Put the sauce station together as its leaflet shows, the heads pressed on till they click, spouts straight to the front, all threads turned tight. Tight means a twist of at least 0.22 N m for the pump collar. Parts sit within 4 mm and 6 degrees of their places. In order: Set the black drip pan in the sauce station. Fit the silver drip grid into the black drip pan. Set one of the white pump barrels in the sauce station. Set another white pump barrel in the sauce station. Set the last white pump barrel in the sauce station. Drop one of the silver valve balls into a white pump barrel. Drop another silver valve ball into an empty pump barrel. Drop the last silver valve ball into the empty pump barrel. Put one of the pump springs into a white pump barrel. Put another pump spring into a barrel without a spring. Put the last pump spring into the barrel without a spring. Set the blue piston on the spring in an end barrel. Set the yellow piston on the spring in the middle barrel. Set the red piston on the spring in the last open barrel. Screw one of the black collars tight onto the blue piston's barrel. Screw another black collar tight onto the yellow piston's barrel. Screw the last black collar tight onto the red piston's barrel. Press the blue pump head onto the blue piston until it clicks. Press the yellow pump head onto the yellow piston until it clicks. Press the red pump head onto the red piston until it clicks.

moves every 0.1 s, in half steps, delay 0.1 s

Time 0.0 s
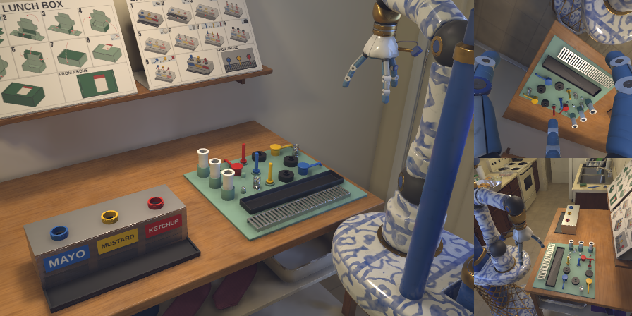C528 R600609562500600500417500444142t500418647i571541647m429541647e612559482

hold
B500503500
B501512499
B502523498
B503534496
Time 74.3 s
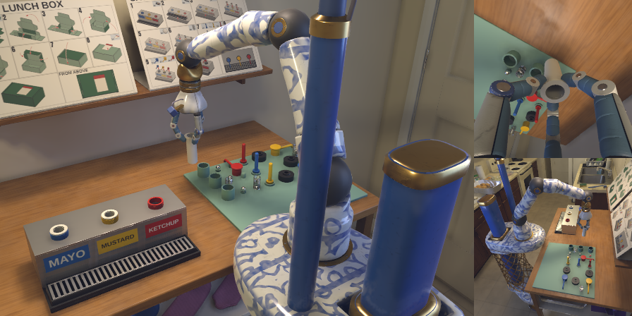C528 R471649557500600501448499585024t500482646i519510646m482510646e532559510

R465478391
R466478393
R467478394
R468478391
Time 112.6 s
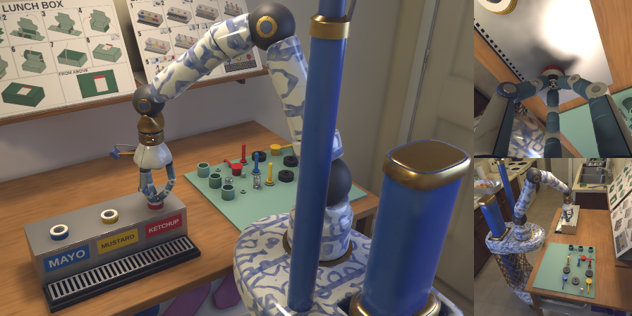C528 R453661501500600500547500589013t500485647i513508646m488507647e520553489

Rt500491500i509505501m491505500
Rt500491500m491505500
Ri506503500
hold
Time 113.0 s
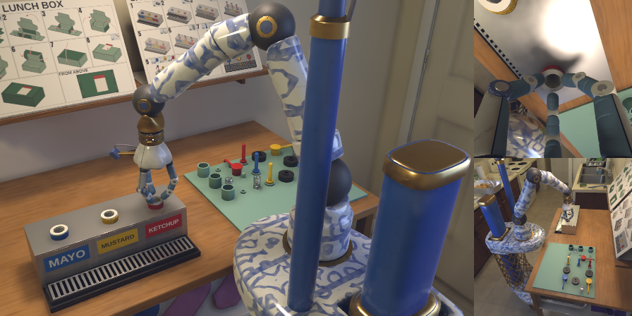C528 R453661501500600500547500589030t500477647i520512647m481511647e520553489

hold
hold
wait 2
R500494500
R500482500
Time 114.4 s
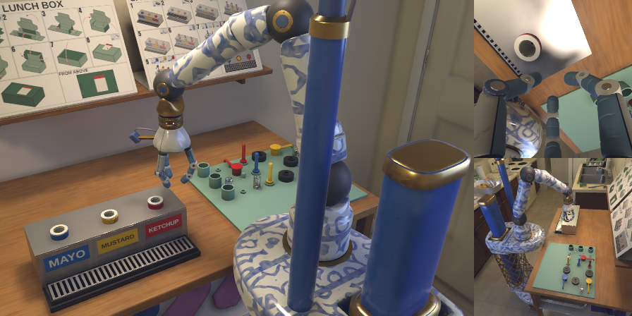C528 R466655513499600500550501587036t500474647i523513646m477513647e529549486

R583518577500512500500
R583518577502512499500
R583518577502510499500
R583518577502510499500
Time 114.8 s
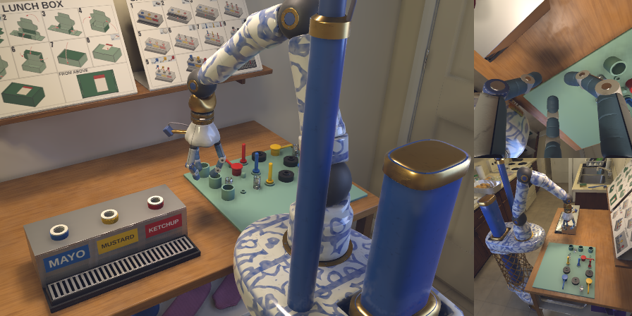C528 R483659529499600500557501582036t500474647i523513646m477513647e535548488

R583518577502512499500
R583518577502512499500e525510537
R583520577501510497500
R583518577502510499500
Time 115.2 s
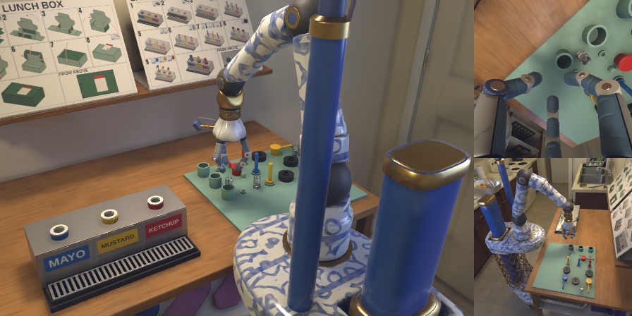C528 R501663545499600500563501577036t500474647i523513646m477513647e540549494

R577520571502508499500
R568522562502506499500
R548526547
R527524525
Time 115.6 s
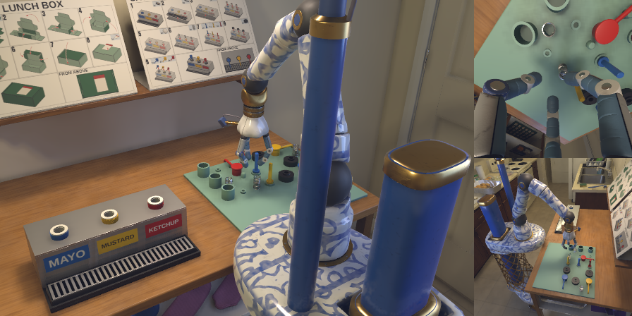C528 R518668560500600500568500574036t500474647i523513646m477513647e544553503

R511518509
R504508502
hold
hold
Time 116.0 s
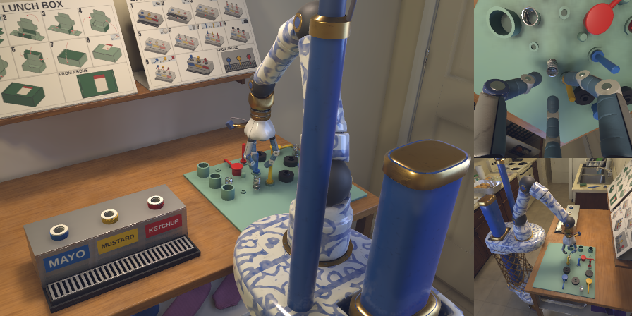C528 R522671564500600500568500573036t500474647i523513646m477513647e545555507

hold
R500508500
R500516500
R499528498498500501500
R499538498
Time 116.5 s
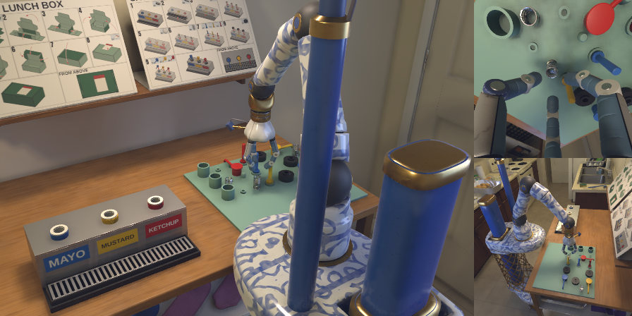C528 R521673564500600501568500573036t500474647i523513646m477513647e545556508

R500542500
R500538500
R501528497
R501520497
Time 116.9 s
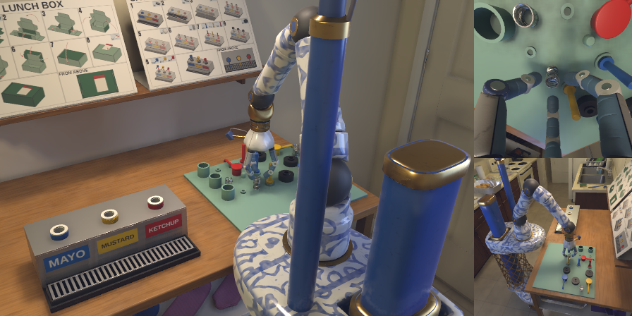C528 R521681564500600500568500574036t500474647i523513646m477513647e544559513

R500510500
hold
hold
hold
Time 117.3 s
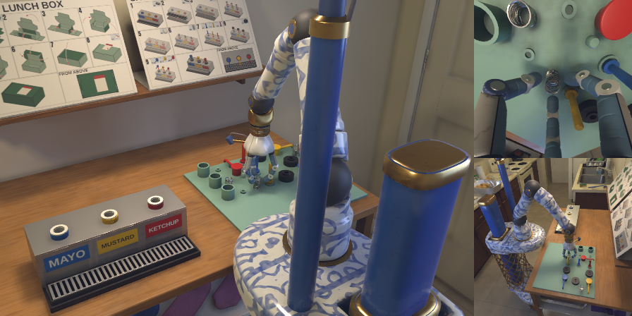C528 R521684564500600500568500573036t500474647i523513646m477513647e543560514

Rt500506500i496498500m505498500
hold
Rt500506500i496498500m505498500
Rt500506500i496498500m505497500
Rt500506500i496498500m504497500
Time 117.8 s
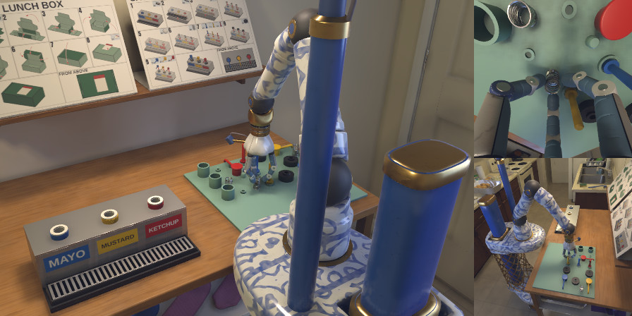C528 R521684564500600500568500573025t500481647i519511646m482511647e543560514

Rt500503500i496498500m505497500
Rt500500499i496498500m501499499
Rt500502499i500499500m502499499
Rt500507498i496498498m505496497
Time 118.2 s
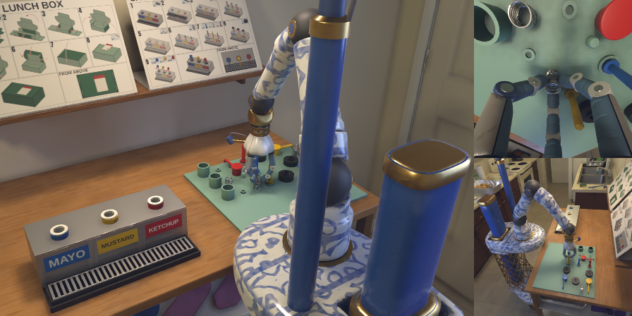C528 R521684564500600500568500573019t500482647i515509647m485509647e543560514

Rt500510496i492496495m510494495
R500494500i492496496m509495496
R500484500t500507497
R499466498m509494496
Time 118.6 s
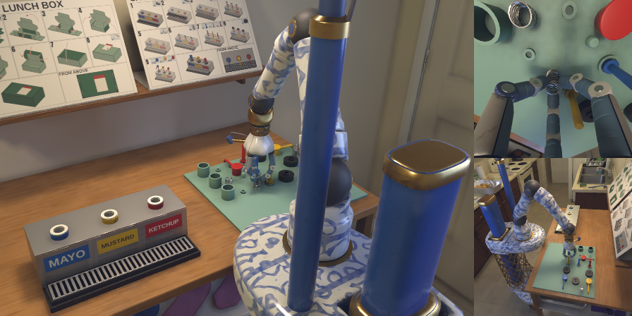C528 R521683564500600500568500574017t500485647i515509646m485509647e543560514

R498446497
R484432487
R464430469
R444438453t500508497i492494496m510493495
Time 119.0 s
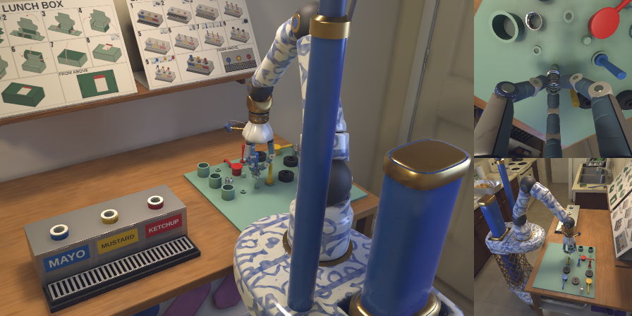C528 R519671562499600500568500573017t500484647i515509646m486509647e544555507

R430450443t500509496i491493495m511493494
R423462436t500510496i490493495m512492494
R420470431i490494495
R418476432t500509496i491495496m509493495
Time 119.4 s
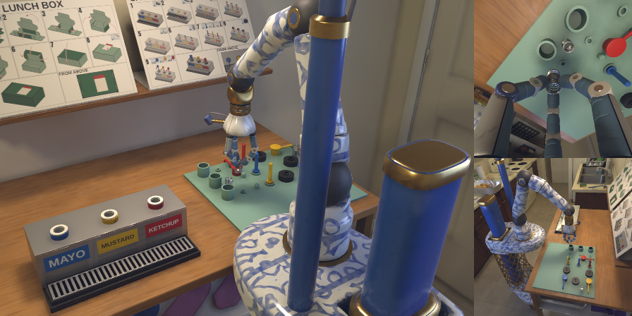C528 R504661549500600500568500573017t500484647i515509646m486509647e540550496

R418480432i490494495m510493494e486494478
R418480432t500507497i493496497m508494496
R418480432t500508496i492495496m509494495
R418480432t500507497i493496497m508494496
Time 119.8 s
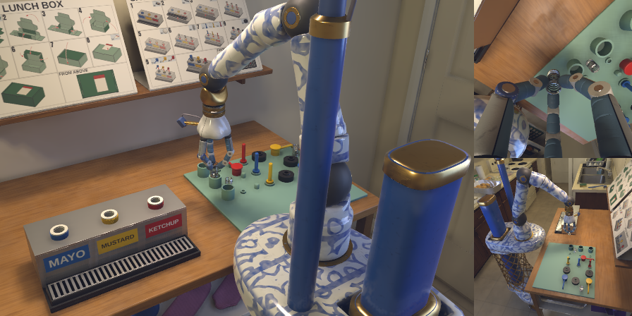C528 R486657535500600500568500573017t500484647i515509646m486509647e537548490

R417480430
R418480432
R418480432
R418480432
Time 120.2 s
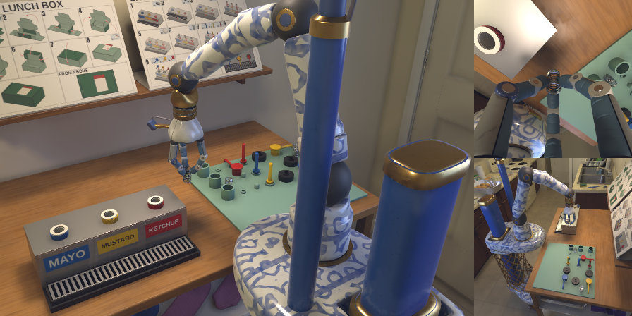C528 R469653520500600500568500573017t500484647i515509646m486509647e532548487

R418480432
R418480432
R418480432
R417478430
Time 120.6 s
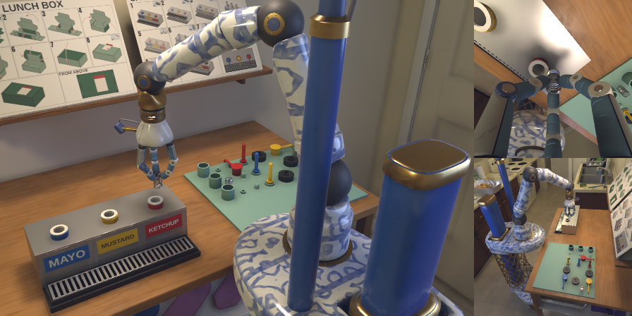C528 R451648506500600500568500573017t500484647i515509646m486509647e524551486

R418480432e449524503
R418480432e445528504
R418480432i492495496
R417482430t500509496i491495495m509493495
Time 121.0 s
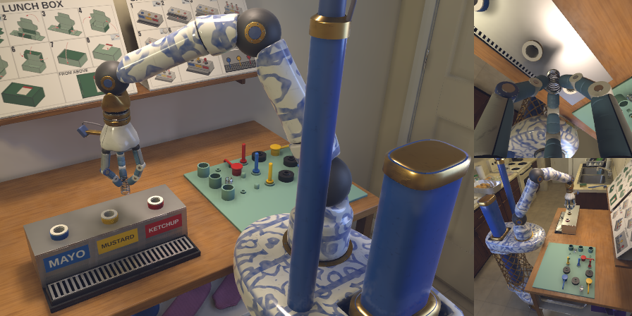C528 R434644492500600500568500573017t500484647i515509646m486509647e513555487

R417486430i490494495m510492494
R417494430t500510496i489494495m511492494
R418502432i490494495
R429516441498500501500t500510495
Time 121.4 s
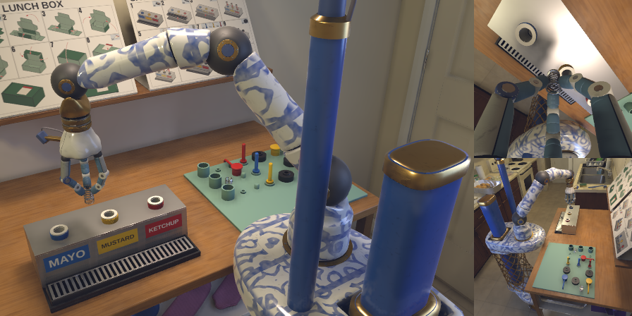C528 R416642477500600500568500573017t500484647i515509646m486508647e498564483

R445530455
R467536472
R487530487
R498520497t500507497i493496497m508495496
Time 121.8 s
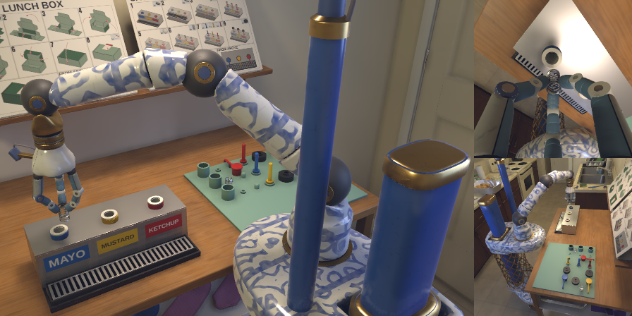C528 R406648468500600500568500573017t500485647i515509646m486508647e486574478

hold
hold
Rm508494496
hold
R498500501501500502500
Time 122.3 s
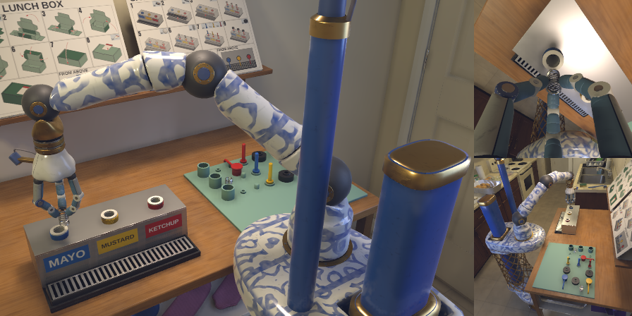C528 R406650468500600500568500573017t500485647i515509646m486509647e486575478

R497502499502500506500
R497504499503500512500
R496506501504500517500
R496510501506500520500
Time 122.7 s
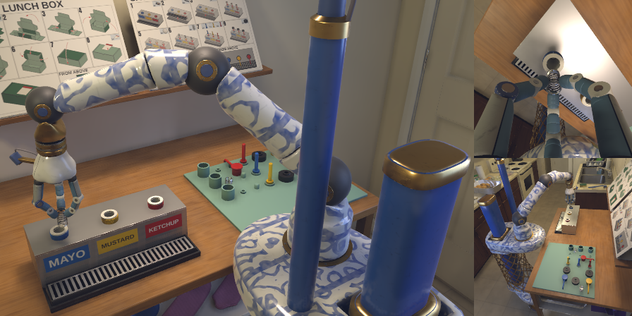C528 R405651468494600502568503573017t500485647i515509646m486509647e487573478

R494510502507502522500
R496508501506500520500
R496506501503500515500e515486504
R497506499501500509500
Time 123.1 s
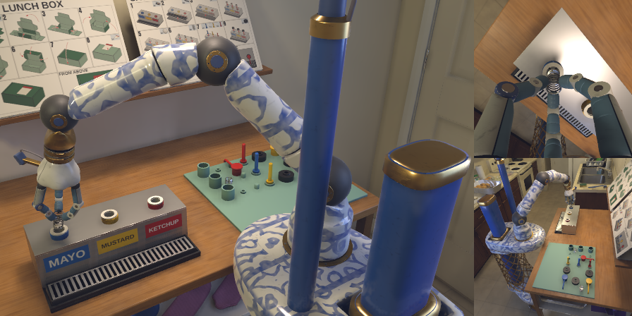C528 R403653469480598506567509574017t500485647i515509646m486509647e492567477

R503510501
R506510498
R506508498
R504506499
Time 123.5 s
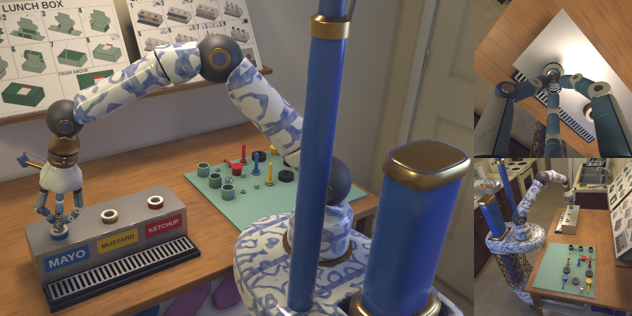C528 R404655468477597506567511574017t500485647i515509646m486509647e493566477

R504506499
R504508499
R503508501
R496508501500500493500
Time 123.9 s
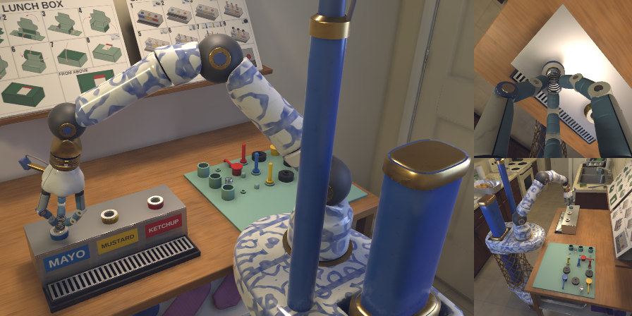C528 R404656468477597506567511574017t500485647i515509646m486509647e494566477

R489508502495500479500
R483512504493500468500
R482514505492500467500
R488514503495500475500i492494496m510493495
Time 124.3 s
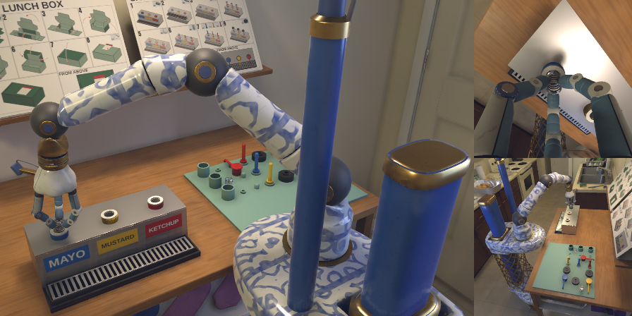C528 R402658469493600503568502573017t500485647i515509646m485509647e487574478

R496512501497500488500t500508497i491493495m511493494
R500508500t500507497i492494496m510493495
R500502500i493495496m508494495
Rm508494496
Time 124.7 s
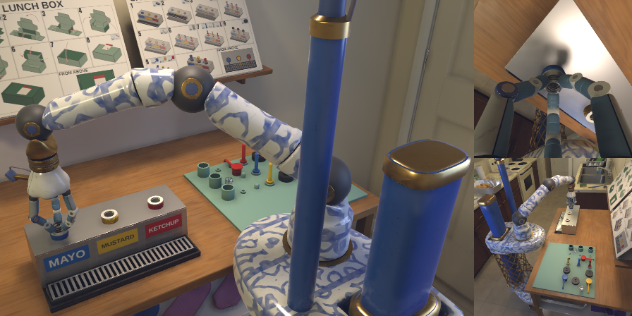C528 R402661469501600501568498573017t500484647i515508646m486509647e480583478

Ri492496496
hold
Rt500504498i496498498m504497498
Rt500499500i500499500m501500500
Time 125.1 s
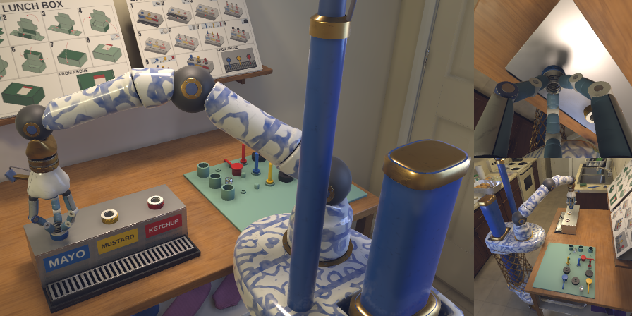C528 R401661469501600501568498573017t500484647i515509646m486509647e480583477

Ri501500500m499500500
Rt500499500i502501500m499501500
R500500500t500498500i502501500m498501500
Rt500497500i502501500
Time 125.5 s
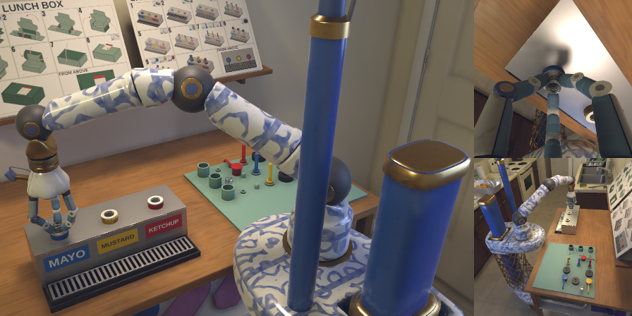C528 R401661469501600501568498573021t500482647i517509646m484510647e480583477

Rt500492499i507504500m494504499
Ri505503500m494503499
Ri503502500
hold
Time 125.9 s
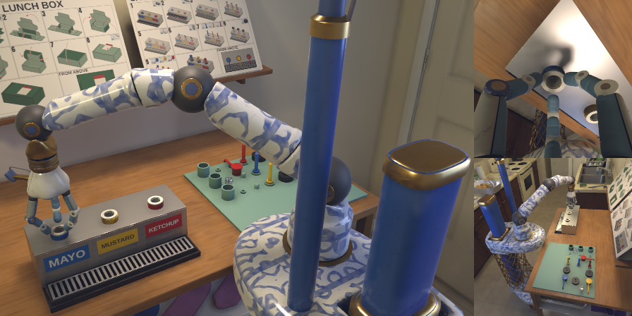C528 R401661469501600501568498573034t500475647i522512646m479512646e480583477

hold
hold
R500492500
R500482500
R505472504
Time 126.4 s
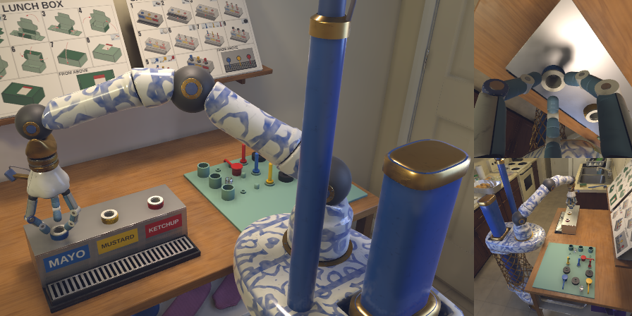C528 R401660469501600501568498573036t500474646i522513646m477513646e480582477

R509464511
R526468524
R547482545
R567496564502502499500
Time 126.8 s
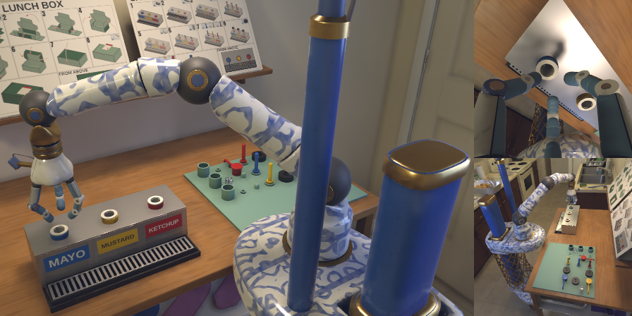C528 R405654472501600501568499573036t500474646i522513646m477513646e483578479

R577504576e563448544
R581506578499504498500
R583506581499506498500
R583506581500508500500
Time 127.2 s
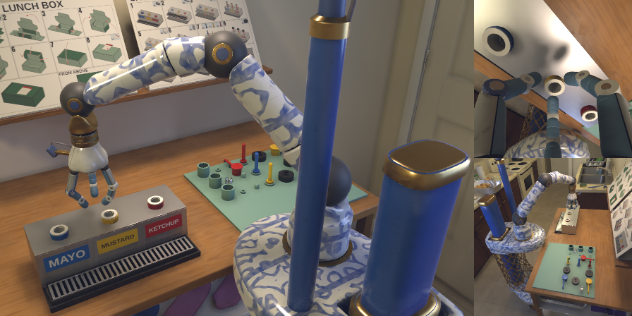C528 R421654488501600501570499572036t500474646i522513646m477513646e496567487

R582508580500508500500
R582508580499506498500
R582508582501506497500
R582508582502508499500
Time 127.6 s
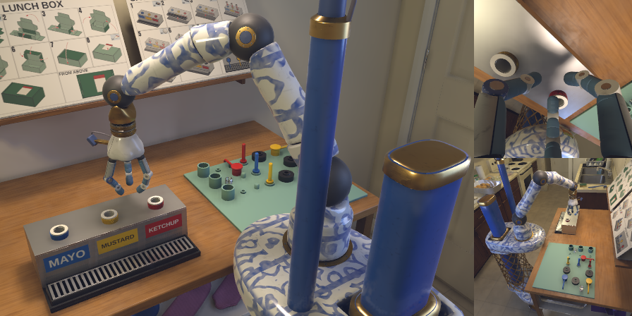C528 R439656505501600501573499568036t500474646i522513646m477513646e509559491

R581506581500508500500e551482519
R583506581500508500500
R582508580500506500500
R581508578502506499500
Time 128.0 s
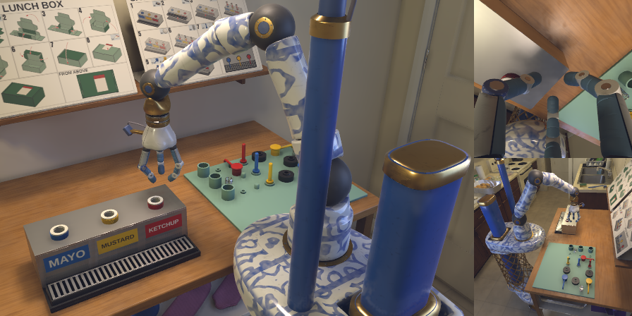C528 R456658522500600501577499564036t500474646i522513646m477513646e520555495

R581508581501508497500
R581506581499508498500
R583508581500508500500
R583508581502506499500
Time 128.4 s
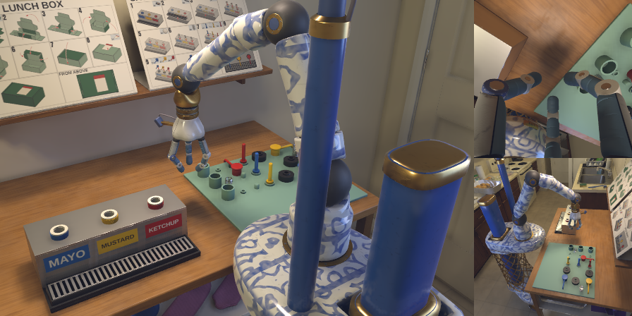C528 R474659539501600500580500560036t500474646i522513646m477513646e528553497

R582508582502506499500e533506528
R581508581500508500500
R582508580500508500500
R582506580502508499500
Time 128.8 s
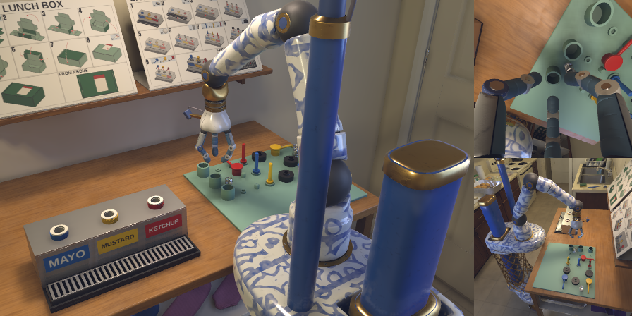C528 R492661556500600500583500555036t500474646i522513646m477513646e535554503

R581508581502506499500
R581508581500506500500
R582508580500508500500
R581506581502508499500
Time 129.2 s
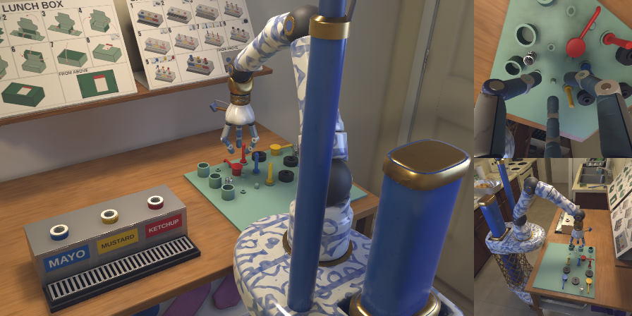C528 R509663573500600499586500551036t500474646i522513646m477513646e540558510

R582506582503508501500
R582508582501506502500e536534546
R583508581502506499500e537538548
R582508580502508499500
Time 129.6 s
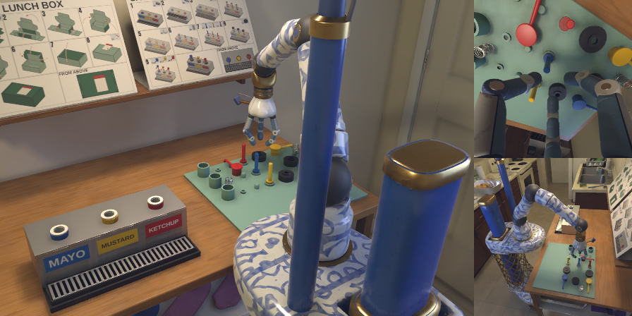C528 R527665590500600500588500547036t500474646i522513646m477513646e547564519

R582508580
R582508580502506499500
R582508582
R576512577503504501500
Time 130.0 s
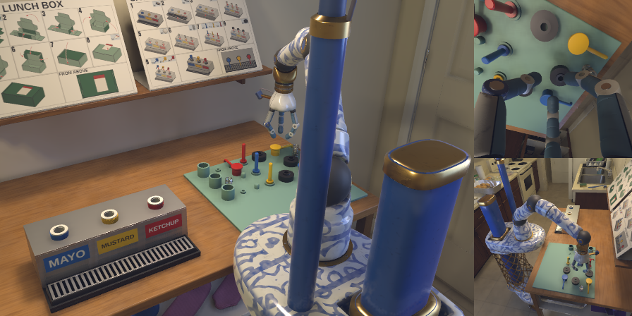C528 R544666607500600500591500542036t500474646i522513646m477513646e553574530

R568516565
R550518549
R526520528
R511518512
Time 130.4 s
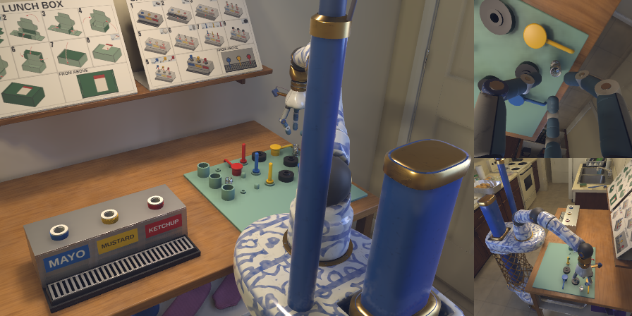C528 R557670619500600500591500542036t500474646i522513646m477513646e558588539

hold
R500502500500500500500
hold
hold
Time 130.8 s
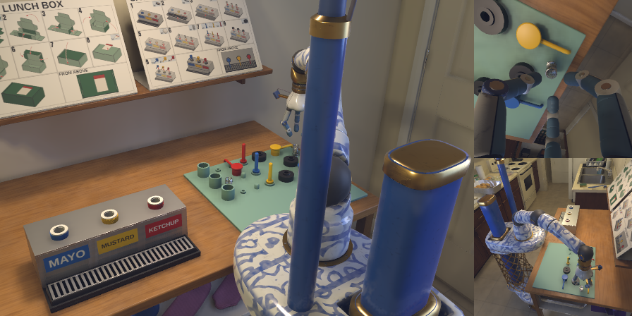C528 R558671620500600500591500542036t500474646i522513646m477513646e558591540

R501506497
R501514497
R502528496
R501538494
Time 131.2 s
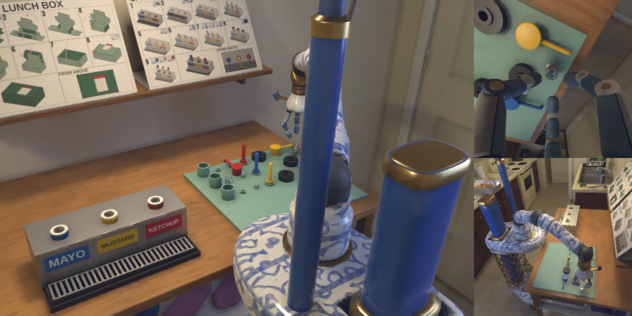C528 R558674619500600500591500542036t500474646i522513646m477513646e558591540

R502540496
R501536497
R501530497
R500522500
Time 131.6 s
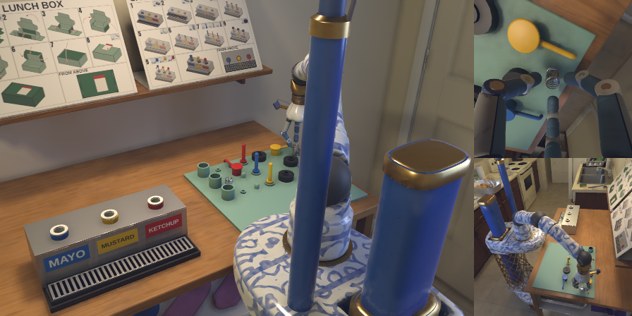C528 R558682619500600500591500542036t500474646i522513646m477513646e559593541

R500510500
hold
hold
hold
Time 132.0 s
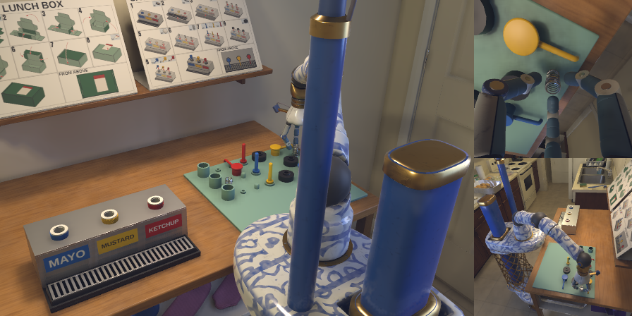C528 R558684618500600500591500542036t500474646i522513646m477513646e559594541

Rt500502500i498499500m502499500
Rt500505500i496498500m504498500
hold
Rt500505500i496498500m504498500
Rt500505500i496498500m504498500
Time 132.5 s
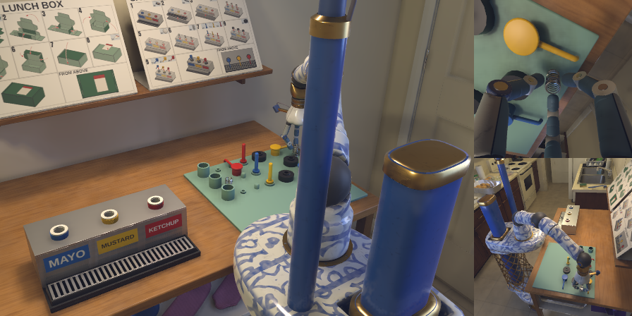C528 R558684619500600500591500542028t500478646i519511646m481511646e559594541

Rt500505500i496498500m504498500
Rt500505500i496498500m504498500
Rt500505500i496497500m504497500
Rt500502499i497498499m502498499
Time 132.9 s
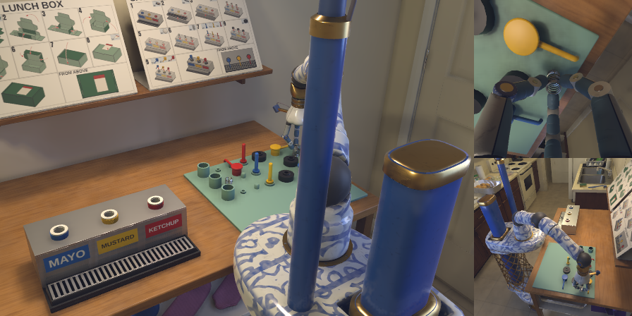C528 R558684619500600500591500542019t500484647i516509647m484510647e559594541

Rt500504497i493496496m506496496
Rt500508496i489493494m511494494
Rt500508496i490494494m511494494
R500498500t500508496
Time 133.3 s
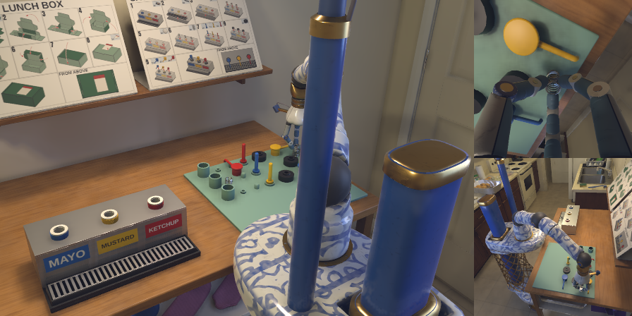C528 R558684619500600500591500542017t500484646i514508646m485509646e559594541

R500488500
R499474498
R493452493e502476492
R484436484e498458479
